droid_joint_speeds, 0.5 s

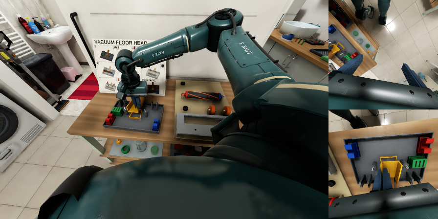R joints 105 35 -113 101 -81 74 -84, 460 -143 926, 1 0 -100, 55 84 0, 2. L joints 140 48 -109 110 -53 98 -121, 364 203 1162, 0 0 -100, 0 100 0, 110. Torso joints 375. Base. Head -34 49. Camera 94 -44 1300, 55 -37 -75, -57 -82 0

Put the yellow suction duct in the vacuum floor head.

[-0.08, -0.02, -0.03, -0.01, -0.07, -0.07, 0.01, 1.00, 0.00, 0.00, 0.00, 0.00, 0.00, 0.00, 0.00, 0.00, 0.000, 0.000, 0.000, 0.000, 0.00, 0.00]
